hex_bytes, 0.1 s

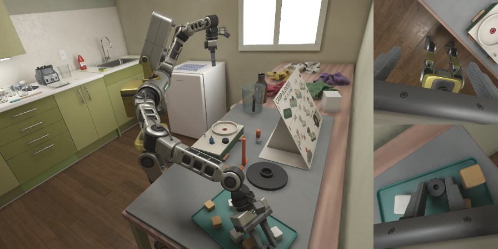R 158 607 365, 36 77 -53, -83 0 -56, 31. L 122 278 1248, 0 100 0, -10 0 -99, 110. Base. Camera 1589, -5 47 88, 99 12 0

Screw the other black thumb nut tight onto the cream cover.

8357EC77C7FA7E47B1FFE800800800800800800000800800800
